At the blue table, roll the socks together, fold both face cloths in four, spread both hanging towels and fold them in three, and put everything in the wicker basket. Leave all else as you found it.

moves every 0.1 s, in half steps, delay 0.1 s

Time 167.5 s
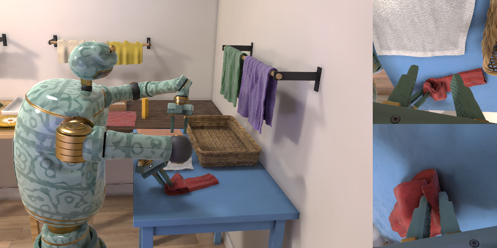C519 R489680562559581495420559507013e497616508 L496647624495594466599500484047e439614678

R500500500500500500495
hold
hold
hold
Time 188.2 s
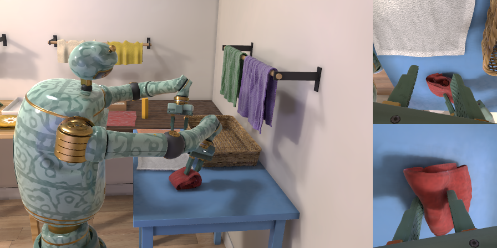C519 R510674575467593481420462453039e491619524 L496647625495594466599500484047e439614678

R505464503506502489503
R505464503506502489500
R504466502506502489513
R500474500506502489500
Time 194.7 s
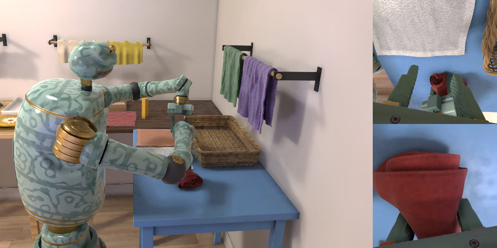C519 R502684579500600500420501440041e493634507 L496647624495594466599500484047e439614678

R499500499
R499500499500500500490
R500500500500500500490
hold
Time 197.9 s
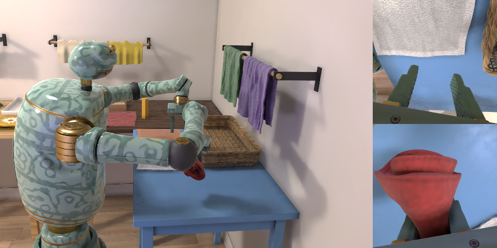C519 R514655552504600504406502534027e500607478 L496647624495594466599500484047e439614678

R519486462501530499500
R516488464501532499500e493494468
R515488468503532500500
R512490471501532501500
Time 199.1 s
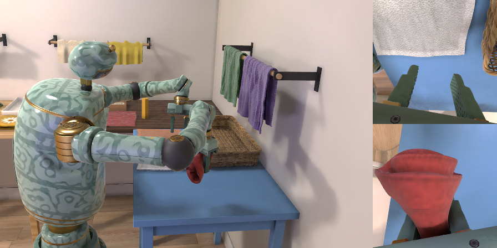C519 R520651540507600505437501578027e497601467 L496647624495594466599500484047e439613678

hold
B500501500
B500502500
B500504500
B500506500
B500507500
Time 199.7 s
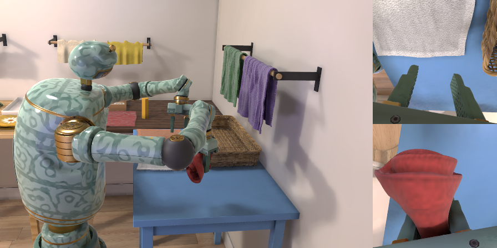C519 R520651541507600505437501577027e497601469 L496647626495594466599500484047e438613680

B500508500
B500509500
B500510500
B500511500
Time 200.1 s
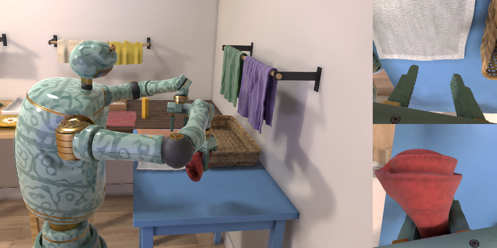C519 R520651544507600505437501577027e497601472 L496647628495594466599500484047e438613682

B500511500
B500510500
B500509500
B500509500
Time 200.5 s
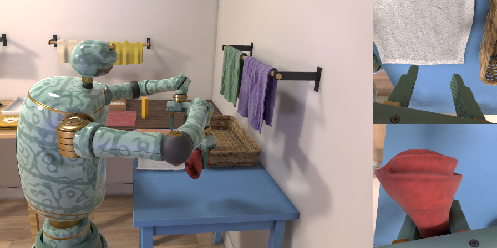C519 R519651548507600504437501577027e496601476 L495647633495594466599500484047e437613687

B500509500
B500508501
B500506501
B500504500
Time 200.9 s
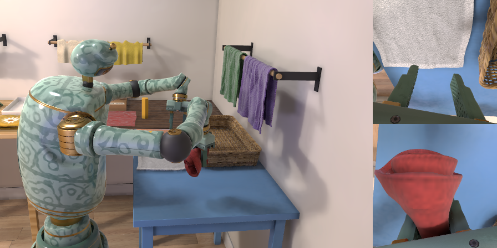C519 R519651552507600504437501577027e496601480 L494647637495594466599500485047e437613690

hold
B500501500
B500501500
B500503500
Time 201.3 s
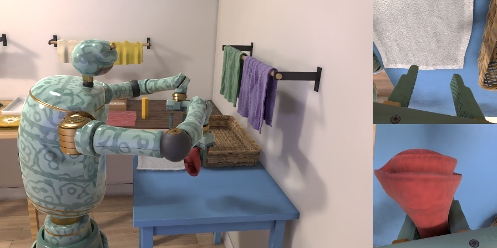C519 R518651553507600505437501577027e495601481 L494647638495594466599500485047e436613691

B500504500
B500505500
B500507500
B500508500
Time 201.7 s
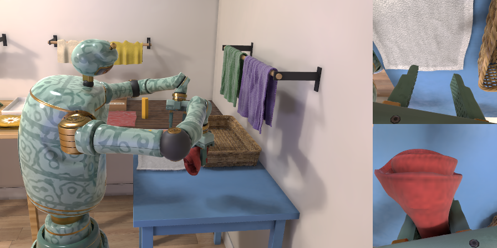C519 R518651555507600505437501577027e495601482 L494647639495594466599500485047e436613693

B499509500
B499510500
B500510500
B500510500
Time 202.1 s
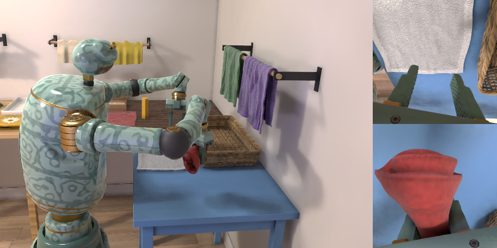C519 R517651558507600505437501577027e494601486 L493647643495594466599500485047e435613697

B500511500
B500511500
B500510501
B500509501
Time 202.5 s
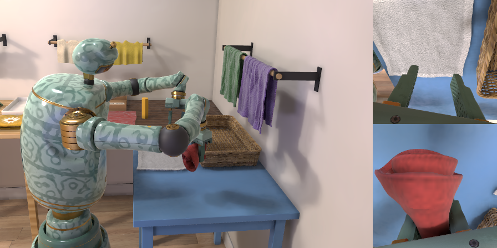C519 R517651563507600505437501577027e494601491 L492647648495594466599500485047e434613702

B500508500
B500508500
B500507500
B500505500
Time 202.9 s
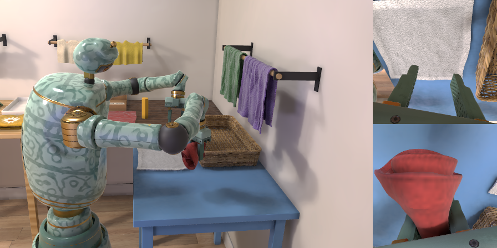C519 R516651567507600505437501577027e493601495 L492647651495594466599500485047e434613705

B500503500
hold
B500501500
B500502500
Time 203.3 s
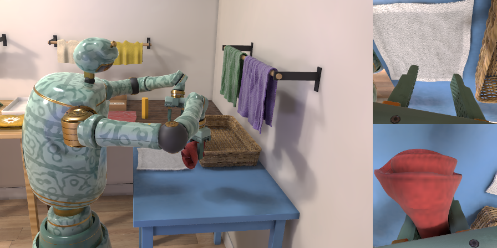C519 R516651568507600505437501577027e493601496 L491647653495594466599500485047e434613706

B500503500
B500504500
B500506500
B500507500
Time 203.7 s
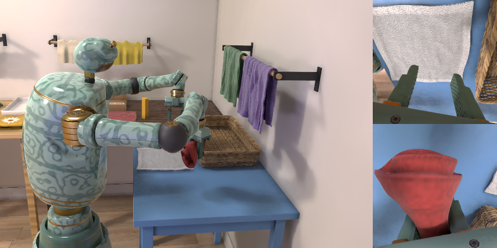C519 R516651569507600505437501577027e493601497 L491647654495594466599500485047e434613707

B500508500
B500509500
B500510500
B500510500
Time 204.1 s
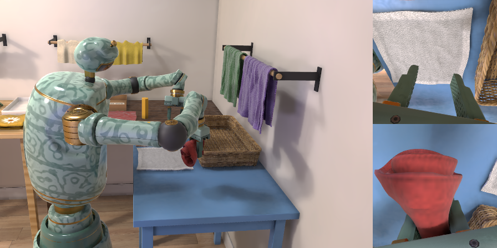C519 R515651573507600505437501577027e492601501 L491647657495594466599500485047e433613712

B500511500
B500511500
B500510500
B500510500
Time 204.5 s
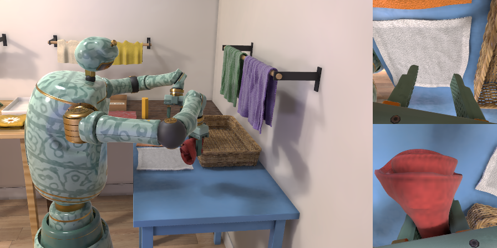C519 R515651577507600505437501577027e492601504 L490647661495594466599500485047e432613715

B500509500
B500508500
B500507501
B500506500
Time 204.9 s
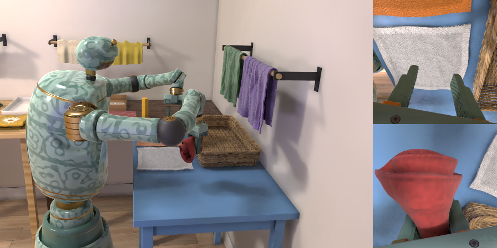C519 R514651581507600505437501577027e491601509 L489647666495594466599500485047e432613719

B500505500
hold
hold
B500501500
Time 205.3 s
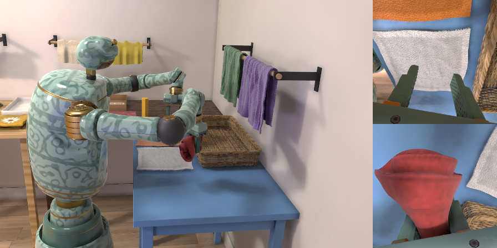C519 R514651583507600504437501577027e491601510 L489647667495594466599500485047e431613721

B500502500
B500504500
B500505500
B499506500
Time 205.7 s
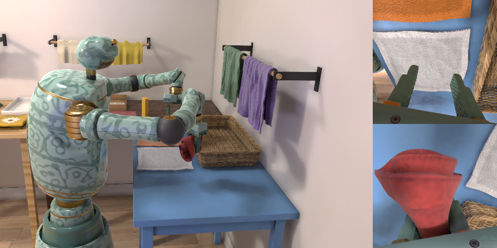C519 R514651584507600505437501577027e491601512 L489647668495594466599500485047e431613722

B499507500
B500509500
B500510500
R500500500 B500510500
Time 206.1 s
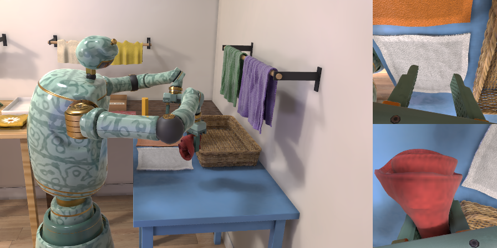C519 R513651586507600505437501577027e490601514 L488647671495594466599500485047e431613725

B500510500
B500511500
B500511500
B500510501
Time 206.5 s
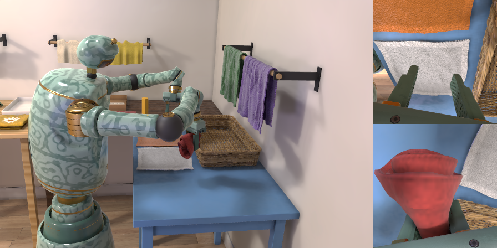C519 R512651590507600505437501577027e489601518 L488647675495594466599500485047e430613729

B500510501
B500509500
B500508500
B500507500
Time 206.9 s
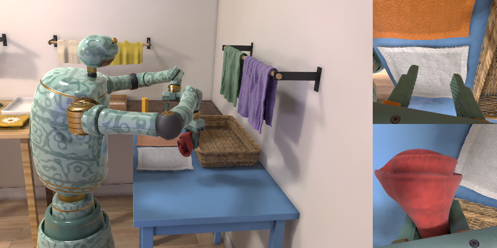C519 R512651595507600505436501577027e489601523 L487647680495594466599500485047e429613734

B500506500
B500504500
B500503500
hold
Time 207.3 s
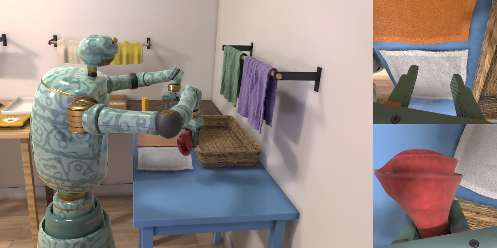C519 R511651598507600505436501577027e488601525 L486647682495594466599500485047e429613736

hold
B500501500
B500503500
B500506500
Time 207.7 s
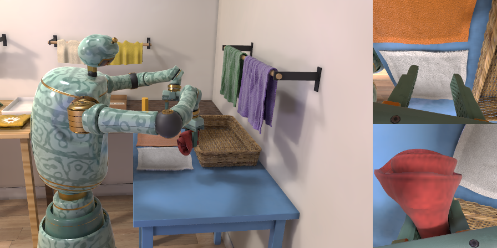C519 R511651598507600505436501577027e488601525 L486647683495594466599500485047e429613736

B500507500
B500508500
B500508500
B500510500
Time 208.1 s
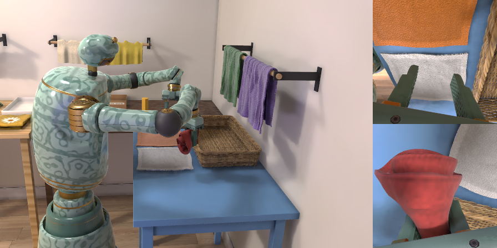C519 R511651601507600505436501577027e488601528 L486647685495594466599500485047e428613739

B500510500
B500511500
B500511501
B500510500
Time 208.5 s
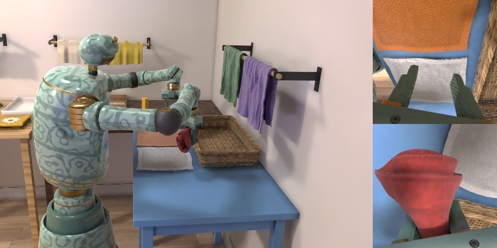C519 R510651605507600505436501577027e487601534 L485647690495594466599500485047e427613744

B500510500
B499510500
B499509500
B500507500
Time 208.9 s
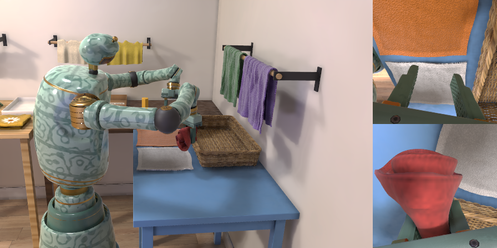C519 R509651610507600505436501577027e486601538 L484647694495594466599500485047e426613748

B500506500
B500505500
B500504500
hold
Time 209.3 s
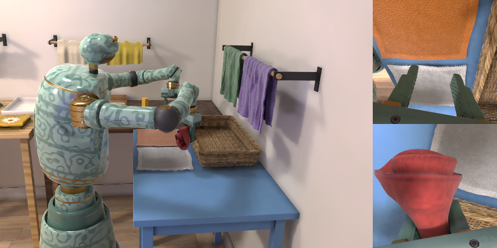C519 R509651612507600505436501577027e486601540 L484647697495594466599500485047e426613750

hold
B500501500
B500502500
B500504500
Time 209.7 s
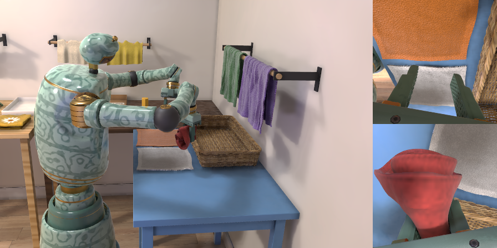C519 R509651612507600505436501577027e486601540 L484647697495594466599500485047e426613751

B500505500
B500506500
B500507500
B500508500
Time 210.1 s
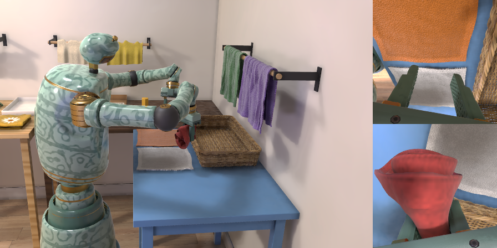C519 R508651614507600505436501577027e486601542 L484647699495594466599500485047e426613752

B500509501
B500510501
B500510500
B500510500
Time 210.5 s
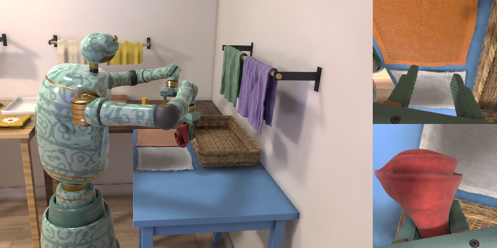C519 R508651618507600505436501577027e485601546 L483647703495594466599500485047e425613756

B500511500
B500511500
B500511500
B500511500
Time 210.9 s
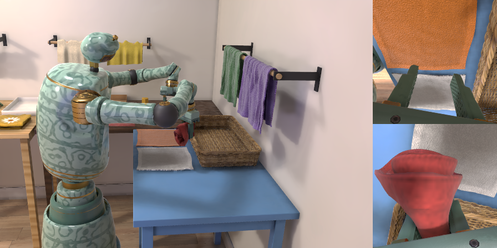C519 R507651623507600505436501577027e484601550 L482647707495594466599500485047e424613761

B500510500
B500509500
B500509500
B500508500
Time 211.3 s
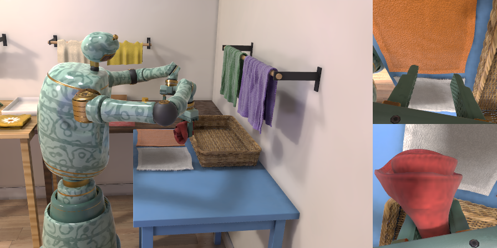C519 R506651627507600505436501577027e484601555 L481647712495594466599500485047e424613766

B500507500
B500506500
B500505500
B500504500
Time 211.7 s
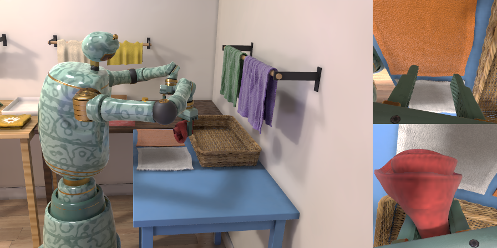C519 R506651630507600505436501577027e483601557 L481647715495594466599500485047e423613768

hold
B500502500
B500503500
B500505500
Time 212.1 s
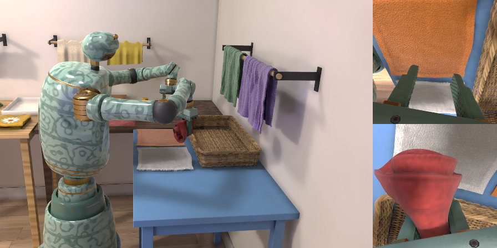C519 R506651631507600505436501577027e483601559 L481647716495594466599500485047e423613769

B500504500
hold
hold
hold
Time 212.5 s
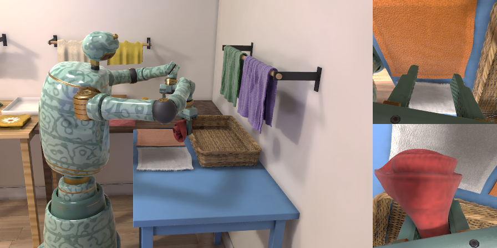C519 R505651633507600504436501577027e483601560 L481647717495594466599500485047e423613771

hold
hold
R506500500501508499500 L497500497503498500500
R514500501501518499500 L495502491506494500497
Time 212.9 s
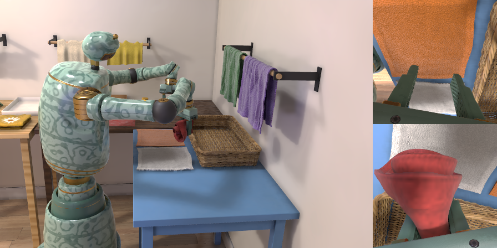C519 R506651633507600505436501577027e483601560 L481647717495594466599500485047e423613770

R527500500502522496500 L490504482507494499500
R538498501502520496500 L487508477507494499500
R548500503502520496500 L481510469508494501500
R555500505502522496500 L477512462508494501500
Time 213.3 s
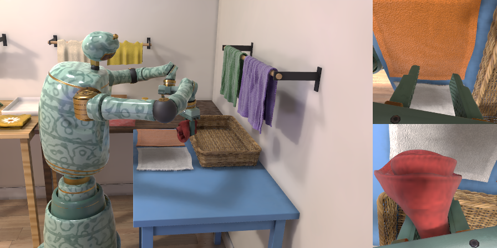C519 R511651633510599505447501585027e483601561 L479648714496595470599500489044e423613770

R559502504502522496500 L476512455507494499500
R564502502503522497500 L473514449506494500496
R565502504503520497500 L469514444506494500500
R562502504502520496500 L467516441507494499500
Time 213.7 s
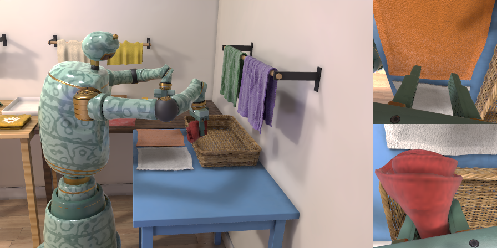C519 R525652634512599504463501593027e485602568 L474651703498597476600501494040e428614768

R555502502502520496500 L464518438507494499500
R549502502503522495500 L464518435507494502500
R541504501503522495500 L464518433507494502500
R531506502502520496500 L464518435507494499497
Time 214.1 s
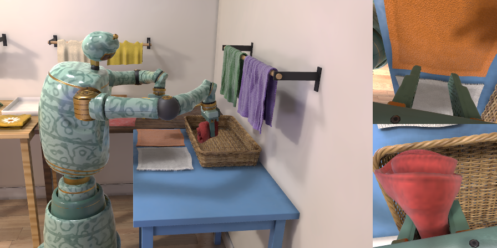C519 R536652634515599503476500597027e485602573 L467655692499598481600501498040e434614764

R520512501500512497500 L463518434507494499500
R513518499 L464518435506494500500
R510528499 L464518435506494500500
R508538501 L465518440506494500497
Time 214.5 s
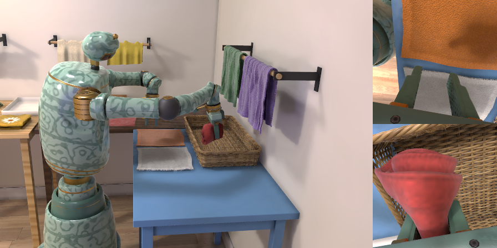C519 R541655634517599502485500599027e486604577 L460659678500599486600501503037e444614755

R508548501 L468516443506494500500
R507552499 L471514449507494502500e543500437
R507554499 L473514452508494501500e539500439
R507552499 L476512457507494499497
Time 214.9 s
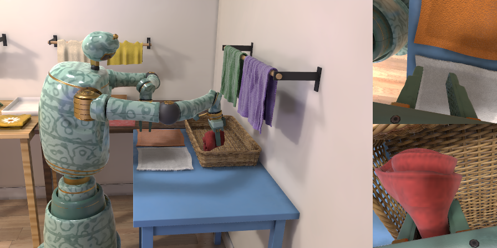C519 R543665634517599503485500599027e486609578 L454663666500600491600501508034e454613742

R504546502 L479508465507494499500
R501542501 L483506472506494500500
R503530500 L488504481506494500500
R501518499 L491504490506494500500
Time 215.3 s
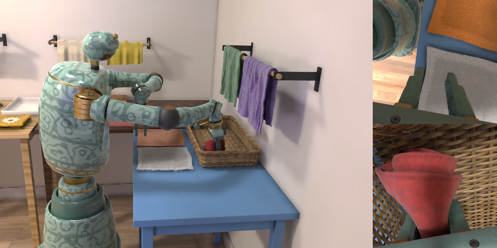C519 R544675635517599503484500599027e485615580 L450665658500600497599500512031e460611731

R500508500
L499500499
L500500500500500500500
hold
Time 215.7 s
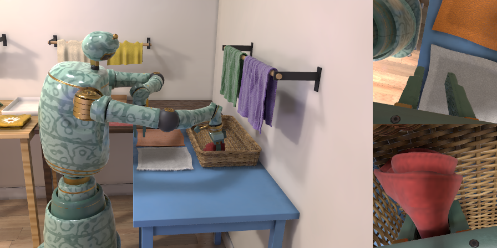C519 R544678634517599503484500599027e485617580 L449666656500600500599500515031e462610728

hold
hold
R499504499
R499508499
R499510499
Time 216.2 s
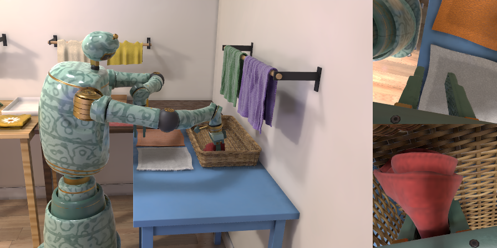C519 R544679634517599503485500599027e485617580 L449666656500600500599500515031e462610728

R499510501
R499510501
R500508500
hold
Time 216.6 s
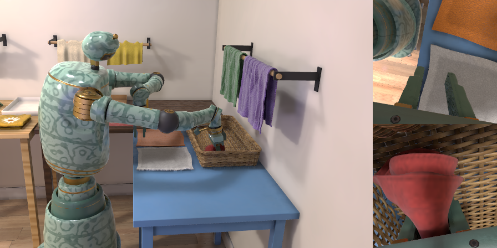C519 R544681634517599503484500599027e485618581 L449666656500600500599500515031e462610728

hold
hold
R499500501500500500510
hold
hold
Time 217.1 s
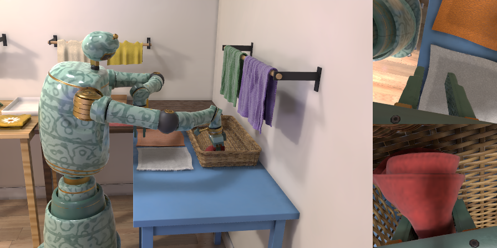C519 R544681634517599503484500599037e485618581 L449666656500600500599500515031e462610728

hold
R499498499500500500509
hold
R499498501
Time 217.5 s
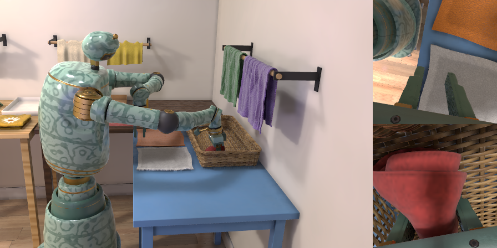C519 R544681634517599503484500599046e485618581 L449666656500600500599500515031e462610728

hold
R499498501501500499510
hold
hold
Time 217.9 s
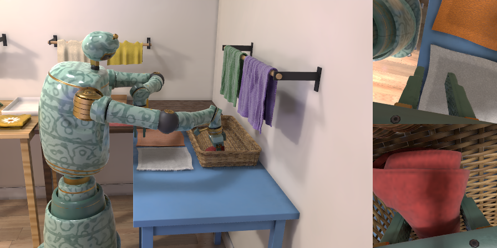C519 R544681635517598503484500599056e485618580 L449666656500600500599500515031e462610728

hold
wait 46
R499498501500500500509
hold
R500498503
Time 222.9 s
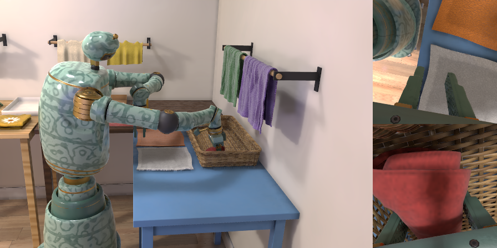C519 R544681635517598503484500599065e485618581 L449666656500600500599500515031e462610728

hold
hold
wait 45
R499500499500500500509
R499500501
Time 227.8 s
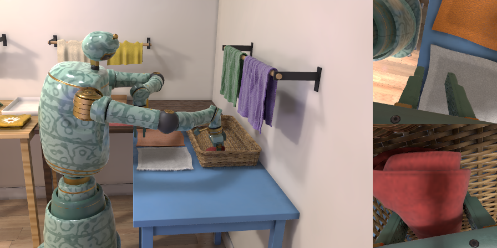C519 R544681635517598503484500599065e485618581 L449666656500600500599500515031e462610728

R499498501
hold
R500498500500500500510
R499498501
